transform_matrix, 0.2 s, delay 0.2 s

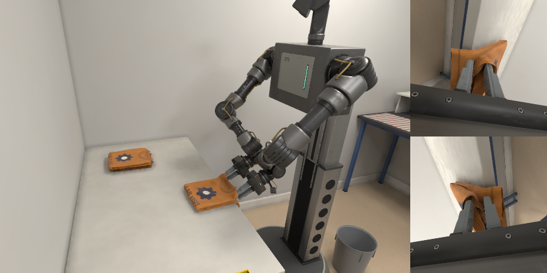R 398 -74 31, 87 0 -50, -50 0 -87, 20. L 398 79 31, 87 0 -50, 50 0 87, 20. Base. Camera 888 943 730, -32 -86 -39, -94 34 2
right matrix: 0.000 -0.497 0.868 0.398 -1.000 0.000 0.000 -0.074 0.000 -0.868 -0.497 0.031; gripper: 0.020
left matrix: -0.003 0.501 0.865 0.398 1.000 0.001 0.003 0.079 0.001 0.865 -0.501 0.031; gripper: 0.020
base: 0.000 0.000 0.000

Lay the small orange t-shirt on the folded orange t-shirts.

right matrix: -0.001 -0.496 0.868 0.374 -1.000 0.002 0.000 -0.074 -0.002 -0.868 -0.496 0.043
left matrix: -0.002 0.500 0.866 0.374 1.000 -0.001 0.003 0.078 0.002 0.866 -0.500 0.043
